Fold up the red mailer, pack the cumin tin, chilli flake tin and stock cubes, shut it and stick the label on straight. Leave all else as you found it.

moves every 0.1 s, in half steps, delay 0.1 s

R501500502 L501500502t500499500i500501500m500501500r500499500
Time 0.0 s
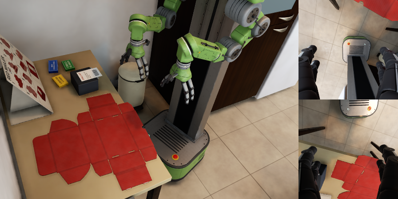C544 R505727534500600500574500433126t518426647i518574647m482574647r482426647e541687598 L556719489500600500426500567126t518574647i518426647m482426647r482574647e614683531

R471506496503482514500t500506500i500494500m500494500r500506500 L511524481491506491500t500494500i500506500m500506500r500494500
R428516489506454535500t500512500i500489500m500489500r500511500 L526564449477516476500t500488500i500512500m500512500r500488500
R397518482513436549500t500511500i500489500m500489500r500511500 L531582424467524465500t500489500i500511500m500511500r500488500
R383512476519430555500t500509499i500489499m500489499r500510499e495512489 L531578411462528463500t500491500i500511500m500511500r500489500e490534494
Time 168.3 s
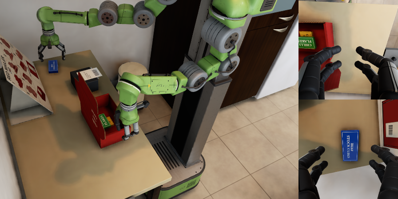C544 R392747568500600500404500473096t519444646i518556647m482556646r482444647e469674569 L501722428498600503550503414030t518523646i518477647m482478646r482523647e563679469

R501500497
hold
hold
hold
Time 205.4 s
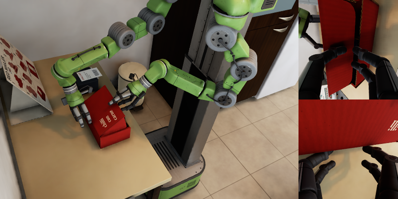C544 R452751462533590471546458422060t518462647i518538646m482538646r482462647e488677529 L492738478434569471560572535011t518516646i518489644m482427647r482515646e607705477

L494496496516498474500
L494500496516498470500
L494512496517498467500
L494522496518498469500
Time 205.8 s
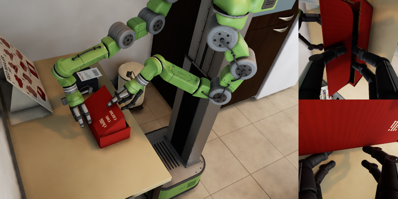C544 R452751462533590470546458422060t519462646i518538646m482538646r482462647e488677529 L492737478446581478570558542010t518516646i518490645m482427647r482515646e600705481

L496522497514498475500
L501516502511498481500
Ri500501501 L505516502506498486500m500509503
L505520502505498488500m500514505
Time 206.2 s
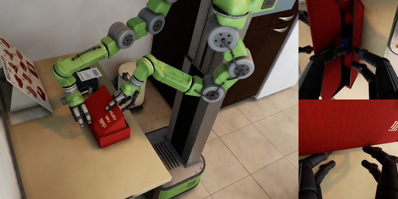C544 R451751462533590470546458422060t519462646i518538646m482538646r482462647e488677529 L492740478459590486578543546010t518516646i518489645m482420644r482515646e592704483

L508520503507498487500m500516506
L510516506509498487500
Rt500500501 L513514507i500491502
L519514511
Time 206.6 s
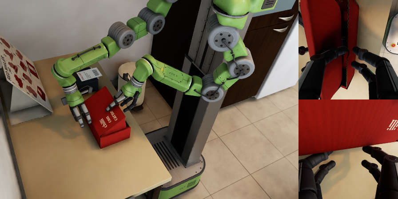C544 R451751462533590470546457422060t519462646i518538647m482538646r482462647e488677529 L494742479463592488579539547009t518516646i518491645m482416641r482515646e592704483

Ri500501500 L528518515
L531520518
L531526518
Ri500499499 L525530514
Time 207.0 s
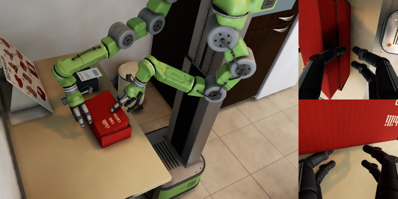C544 R452751462533590471546457422061t518462647i518539647m482538646r482462647e488677529 L499746482465593489580536548013t518516646i518486646m482423645r482515646e596704482

Rt500500499 L515532508m500509503
L506530504m500509503
L501518502
L503514501i500498501
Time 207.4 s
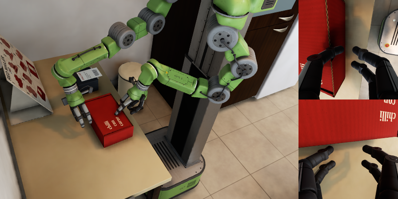C544 R452751462533590471546458422060t518462646i518538646m482538646r482462647e488677529 L502751484465593489580536548016t518516646i518483647m482427647r482515646e599704481

hold
hold
R492458511500498500500t500505500i500495500m500495500r500506500 L500468491t500496500i500505499m500506500r500496500e483504506
R487418522500502500500t500511500i500489500m500489500r500511500e508488521 L497430477503500492500i500505500e470498511
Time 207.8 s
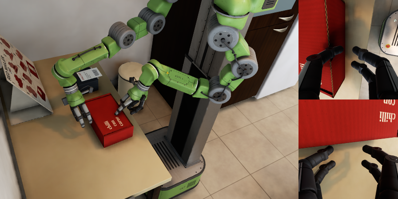C544 R452751462533590471546458422060t518462646i518538646m482538646r482462647e488677529 L502751484464593489579537548018t518516646i518482647m482427646r482515646e600704481

R487410538496522504500t500512500i500488500m500488500r500512500e530508547 L487428446505500493500t500496500i500506499m500503499r500496500e473496509
R497426548492544506500t500512500i500488500m500488500r500512500 L484454414507500492500t500497500i500505500m500504499
R505444551487560506500t500510500i500489500m500489500r500511500 L482470397506500490500m500505500
R511462544484568508500t500506499i500491498m500491498r500510498 L481478394506500490500m500505500
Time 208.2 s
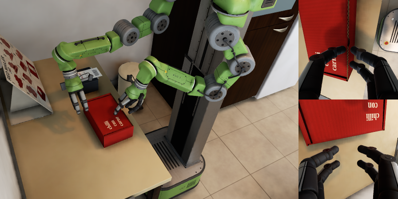C544 R449734468525590463535456417035t518475646i518526646m482526646r482474647e495678539 L499740472468594493581531549007t518511646i518488646m482434646r482511646e593703484

R511474535484572508500t500501500i500499500m500499500r500502500 L479482390507500492500m500506500
R509478531484574508500t500500501i500500501m500499500r500501500 L478484388505500493500m500505500
R510480529484574508500t500509497i500488496m500487496r500513495 L478484388505498493500m500506500
R512480530483574511500t500501500i500499500m500499500r500501500 L478484393505498493500m500506500
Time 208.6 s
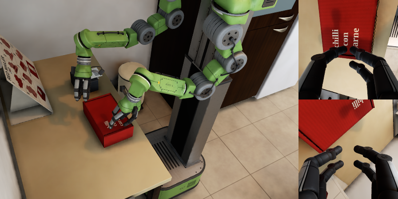C544 R450728476495585448493447415024t518480646i518520646m482520646r482481646e514686554 L495736449474597499583523550004t518510646i518490647m482441646r482510646e578701480

R512480530483574511500t500504499i500495499m500496499r500505499 L480482392505500493500m500506500
R513482531481572512500t500497502i500505503m500505503r500494503 L480482392504500494500m500506500
R515484530476568519500t500498501m500503502 L480482392504500494500m500506500
R518486531470564526500i500503501 L478484393505500493500m500506500e437466422
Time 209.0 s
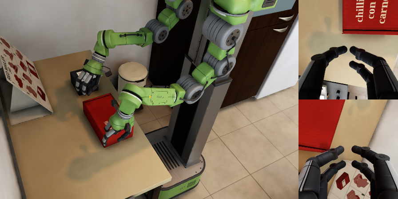C544 R451724482461577449456436437015t518485646i518515645m482515645r482486645e531689566 L491733426479598504584516552004t518510646i518490647m482448646r482510646e562696467

R521492530463550538500e533516539 L478484393505500493500m500506500e438462417
R522498527460534549500 L480484396505498493500m500506500
R526500525461516555500 L480482402504498494500m500506500
R526504521465504555500 L481484413502500495500m500505500
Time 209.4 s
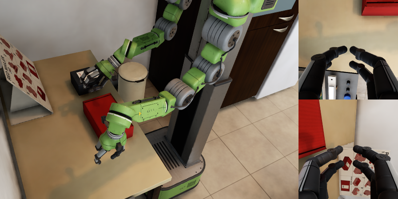C544 R453721488427551455458414473020t518482646i518518647m482518647r482482647e543694581 L486730403485598510585507552004t518510646i518490647m482455646r482510646e549687449

R521506512473498545500 L481486418503500496500m500505500
R513504504485498523500 L480486410504498496500m500505500
L483488417502500495500m500505500
R503500501499500503500 L491490451499500498500m500505500
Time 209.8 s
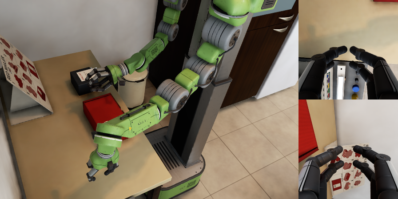C544 R457721491416518449484402491020t518482647i518518646m482518647r482482647e547702591 L483728384490598515585501553004t518510646i518490647m482461646r482510646e539673432

Lm500505500
L500498504m500505500
Lm500505500
Lm500505500
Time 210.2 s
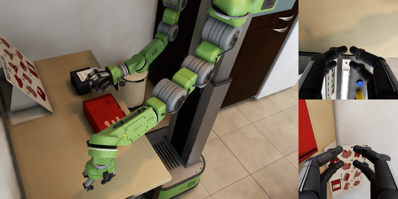C544 R457721491416517449485402491020t518482646i518518646m482518647r482482647e547702591 L481727377491598515585500553004t518510646i518490647m482467646r482510646e537668427

Lm500505500
Lm500505500
R498500501 L498498501m500505500
R498500501 Lm500505500
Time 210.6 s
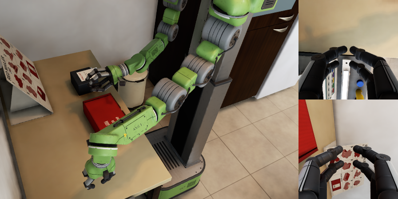C544 R457721491416517449485402491020t518482647i518518646m482518647r482482647e547702591 L481727377490598515585500553004t518510646i518490647m482472646r482510646e537668427

R501500502 Lm500505500
Lm500504500
Lm500504500
Lm500504500
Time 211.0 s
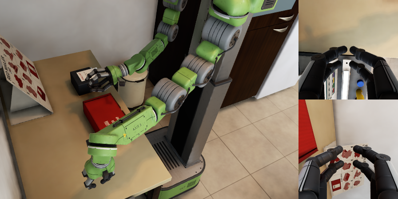C544 R457721491416517449485402491020t518482647i518518646m482518647r482482647e547702590 L481727377490598515585500553004t518510646i518490647m482478646r482510646e537668427

Lm500504500 B498496500
Lm500504500 B492487500
Lm500504500 B484476500
Lm500504500 B477466500
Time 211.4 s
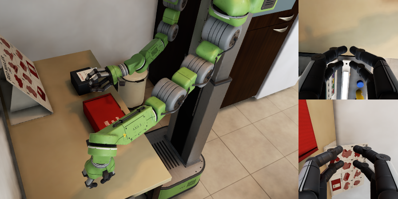C544 R457722492416518449485402490020t518482647i518518646m482518647r482482647e547702593 L481728378490598515585500553004t518510646i518490647m482483646r482510646e537668430

Lm500504500 B471458500
Lm500504500 B467452500
Lt500499500i500502500m500501500r500499500 B465448500
Lt500501500i500499500m500501500r500501500 B465447500
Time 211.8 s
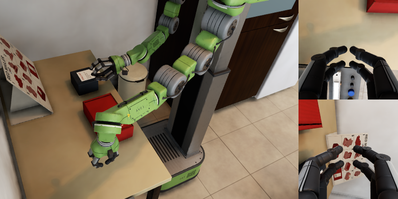C544 R459721514416517449485402491020t518482646i518518646m482518647r482482647e549702614 L483726400490598514585501553004t518510646i518490647m482487646r482510646e539668451

Lt500501500i500499500m500502500r500500501 B467450500
Li500499500 B470456500
B475464500
Lt500499500r500500499 B481472499
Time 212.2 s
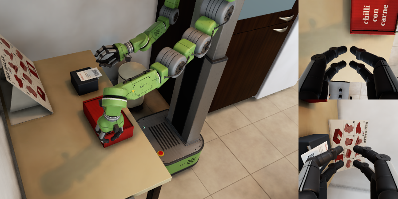C544 R461721540416517449485401491020t518482647i518518646m482518647r482482647e551702639 L485726426491599514585500553005t518511646i518490647m482489646r482510647e540668476

Lr500500499 B488483499
hold
hold
hold
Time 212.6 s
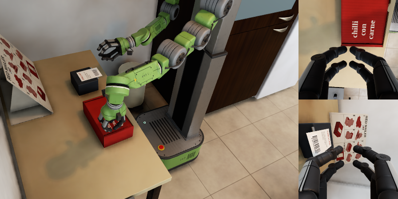C544 R462721551416517449485401491020t518482647i518518646m482518647r482482647e552702649 L486726437490599514585501553004t518510646i518490647m482490646r482510646e541668486

hold
hold
hold
hold
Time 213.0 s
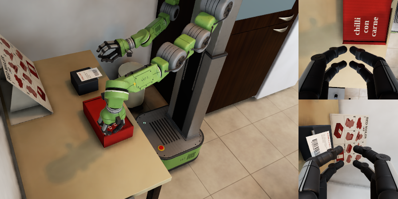C544 R462721548416518449485402491020t518482646i518518646m482518647r482482647e552702648 L486727434491598515585500553004t518510646i518490647m482490646r482510646e541668485

hold
hold
hold
R519532506497500504500
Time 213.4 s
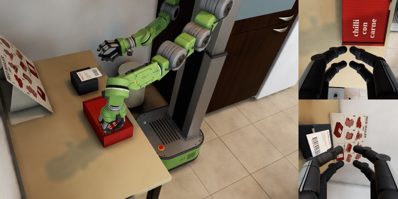C544 R462721549416517449485402491020t518482647i518518646m482518647r482482647e552702649 L486727436490598515585500553004t518510646i518490647m482490646r482510646e541668485

R533566513496500506500
R531586513494500510500
R514586506493500513500
R492580493493500513500
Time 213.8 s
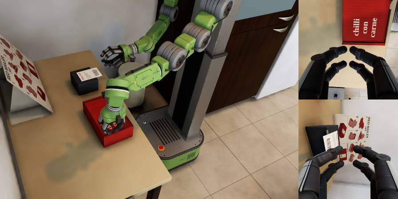C544 R467733550415513449489401493020t518482647i518518646m482518647r482482647e551707651 L486727435490598515585501553004t518510646i518490647m482490646r482510646e541668485

R473566482492500511500
R469540482
R472514485
R477500489500500500500
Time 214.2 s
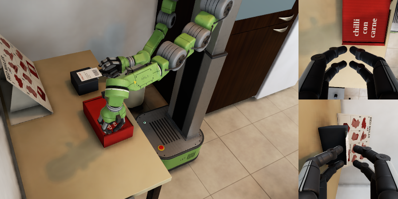C544 R462746547414503448497400498020t518482647i518518646m482518647r482482647e548713643 L486727435491598515585500553004t518510646i518490647m482490646r482510646e541668485

R479496490
R487498496
hold
hold
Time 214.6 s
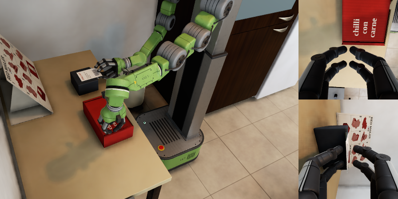C544 R458746545414503448497400498020t518482647i518518646m482518647r482482647e547714639 L486727435490598515585501553004t518510646i518490647m482490646r482510646e542668485

hold
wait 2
R503496505
hold
hold
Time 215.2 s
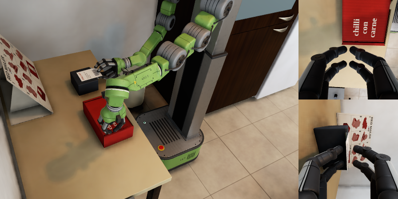C544 R458746545414503448497400498020t518482646i518518646m482518647r482482647e547714639 L486727435490598515585500553004t518510646i518490647m482490646r482510646e541668485

hold
Rt500505500i500495500m500495500r500505500
hold
Rt500505500i500495500m500494500r500506500
Rt500505500i500495500m500494500r500506500
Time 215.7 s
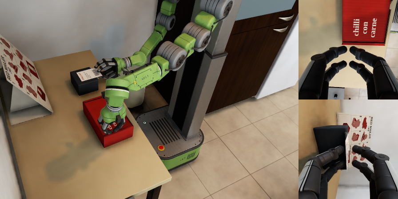C544 R458746545414503448497400498014t518486647i518515647m482515647r482485647e547714640 L486727435490598515585500553004t518510646i518490647m482490646r482510646e541668485

Rt500505500i500495500m500494500r500506500
Rt500505500i500495500m500494500r500506500
Rt500505500i500495500m500494500r500506500
Rt500504500i500495500
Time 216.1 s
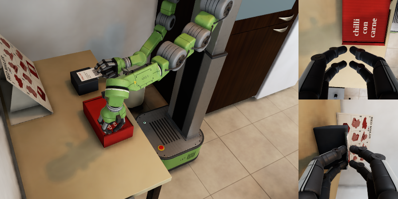C544 R458746545414503448497400498002t518492647i518510647m482508647r482492647e547714640 L486727435490598515585500553004t518510646i518490647m482490646r482510646e541668485

Rt500501499i500497499m500496498r500504498
Rt500504497i500493496m500491495r500509495
Rt500506497i500491495m500489494r500512494
Rt500506497i500492496
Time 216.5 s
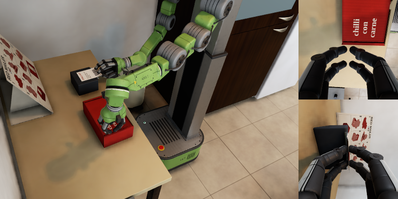C544 R458746545414503448497400498000t518493646i518507646m482507647r482493647e547714639 L486727435490598515585500553004t518510646i518490647m482490646r482510646e541668485

Rr500511495
R504492503
R506482504
R507474505
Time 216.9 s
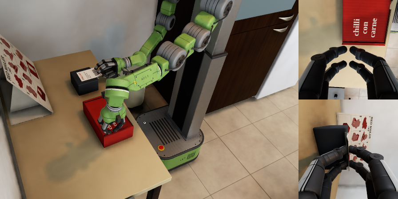C544 R458746545414503448497400498000t518494646i518506646m482506647r482494647e547714640 L486727435491598515585500553004t518510646i518490647m482490646r482510646e541668485

R510472506
R507470505
R507474505
R508458498
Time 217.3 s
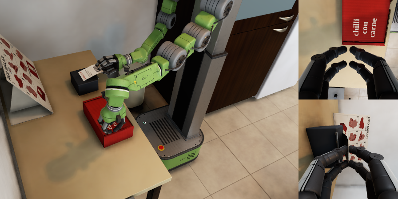C544 R459740546414504448497400498000t518494646i518506646m482506647r482494647e548713642 L486727435490598515585500553004t518510646i518490647m482490646r482510646e541668485

R513436485
R520434459501500497500
R527458428503500496500
R528482408504500494500e463496434 Le499500498
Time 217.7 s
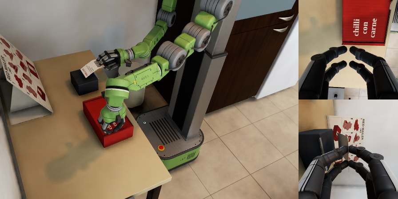C544 R462729542414504448496400498000t518494646i518506646m482506647r482494647e547711643 L486727435491598515585500553004t518510646i518490647m482490646r482510646e541668485

R528494399504500494500
R528496399504500494500
R530498403504498494500
R532496403504498491500
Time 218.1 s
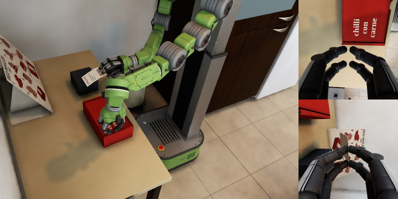C544 R468727521414509449492400495000t518494646i518506646m482506647r482494647e540710627 L486727435491598515585500553004t518510646i518490647m482490646r482510646e541668485

R536498406506500490500
R541498408509500487500
R547502410511498481500
R549502411512498479500
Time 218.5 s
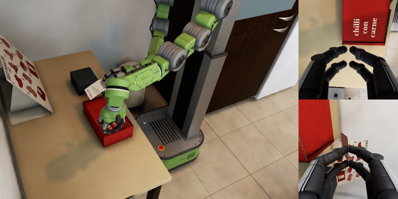C544 R475727500415517450486401491000t518494646i518506646m482506647r482494647e538708608 L486727435490598514585501553004t518510646i518490647m482490646r482510646e542668486

R553504413513498478500
R543502434511498481500
R522500471
hold
